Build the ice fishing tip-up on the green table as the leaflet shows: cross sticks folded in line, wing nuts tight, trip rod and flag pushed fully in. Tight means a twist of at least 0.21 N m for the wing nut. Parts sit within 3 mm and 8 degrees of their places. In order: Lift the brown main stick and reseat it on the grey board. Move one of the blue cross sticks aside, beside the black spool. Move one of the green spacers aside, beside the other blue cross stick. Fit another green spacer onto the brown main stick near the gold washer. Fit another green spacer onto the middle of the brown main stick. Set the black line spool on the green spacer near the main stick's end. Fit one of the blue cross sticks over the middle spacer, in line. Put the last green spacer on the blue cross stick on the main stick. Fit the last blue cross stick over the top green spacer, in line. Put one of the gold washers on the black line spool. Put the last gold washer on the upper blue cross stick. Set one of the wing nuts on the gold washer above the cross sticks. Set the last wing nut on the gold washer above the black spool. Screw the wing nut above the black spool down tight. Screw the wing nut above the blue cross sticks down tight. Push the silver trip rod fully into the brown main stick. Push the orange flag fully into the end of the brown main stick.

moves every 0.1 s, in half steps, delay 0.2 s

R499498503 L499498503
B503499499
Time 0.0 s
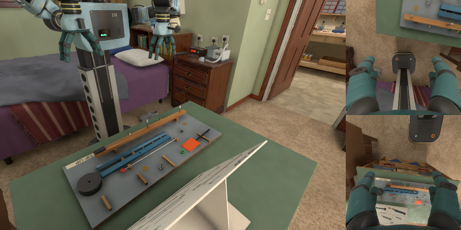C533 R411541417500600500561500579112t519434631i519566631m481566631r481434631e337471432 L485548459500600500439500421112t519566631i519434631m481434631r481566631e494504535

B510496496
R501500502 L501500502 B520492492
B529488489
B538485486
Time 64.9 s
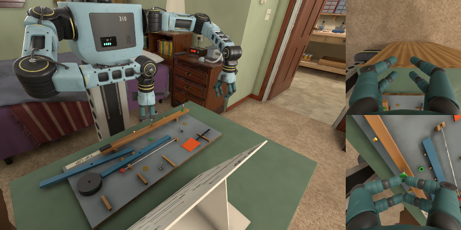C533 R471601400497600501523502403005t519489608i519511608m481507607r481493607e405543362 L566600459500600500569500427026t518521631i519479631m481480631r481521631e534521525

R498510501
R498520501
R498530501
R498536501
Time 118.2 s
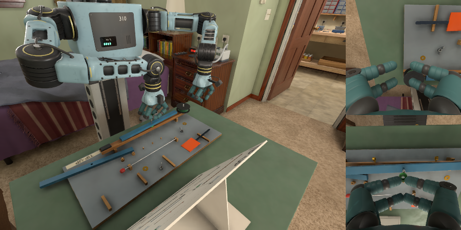C533 R479599397501600501574499567005t519489608i519510609m481507608r481493608e411534362 L530593427500600500427500432021t519518609i519482609m481481609r481518609e538518500

hold
hold
hold
hold
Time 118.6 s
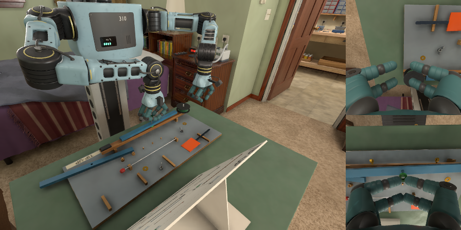C533 R479601397501600501574498567005t519489608i519510609m481507608r481493608e410536362 L530593427500600500427500432021t519518609i519482609m481481609r481518609e538518500

R498500501500498500500
R498504501
R498510501i500495497
R498520501
R498528501
R497532499
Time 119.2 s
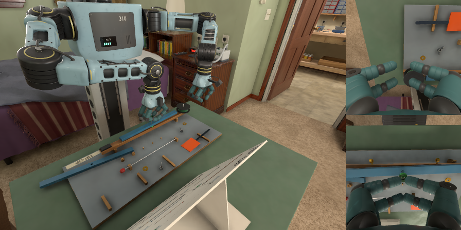C533 R479601397501600501573498568005t519489608i519510609m481507608r481493608e410536362 L530593427500600500427500432021t519518609i519482609m481481609r481518609e538518500

R497530499
R498522501
hold
hold
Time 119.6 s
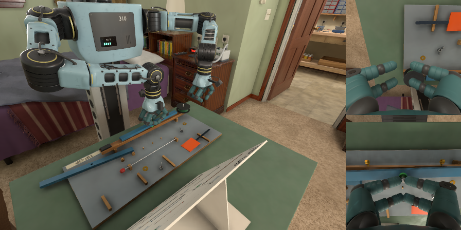C533 R479607397501600501573498568005t519489609i519510609m481507608r481493608e411539363 L530593427500600500427500432021t519518609i519482609m481481609r481518609e538518500

hold
hold
R497498499t500501499i500498498m500499499r500501499 L506500511
R497496499t500501500i500499500m500499500r500499500 L518502519
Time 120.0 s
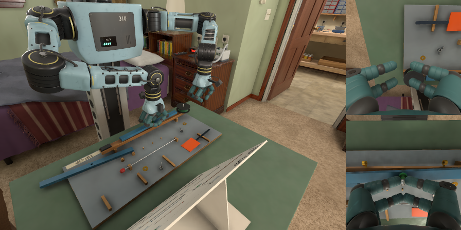C533 R479608397501600501573498568005t519489609i519510609m481507608r481493608e411539363 L530593427500600500427500432021t519518609i519482609m481481609r481518609e538518500

Rt500498500i500502500m500502500r500498500 L532516533
R498492501t500495500i500505500m500505500r500496500 L538530539
R498480501t500489500i500511500m500513500r500488500 L536540538
R496464501t500490500i500511500m500514501r500486501 L528538528
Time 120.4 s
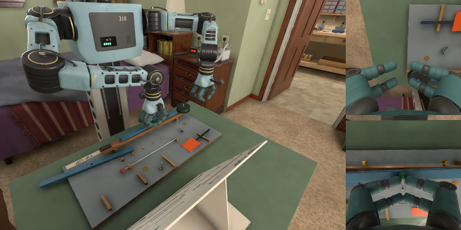C533 R479607397501600501573498568006t519488609i519511609m481507608r481492608e410539363 L533594430500600500427500432021t519518609i519482609m481481609r481518609e538519503

R492450497500496500500m500511501e496474489 L515526516
R483446489500490500500e485468484 Le502498499
R459458466500470500500i500502500m500503500r500497500
R433476442500450500500 L498498501
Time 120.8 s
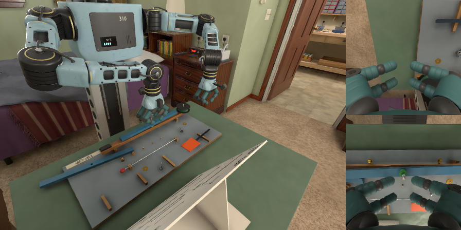C533 R478600396501600501572498569028t519478609i519522609m481521609r481478609e409535362 L538600434500600500427500432021t519518609i519481609m481481609r481518609e538521507

R415492421500434500500
R404504415498426501500
R401510413498422501500
R400516412498422501500
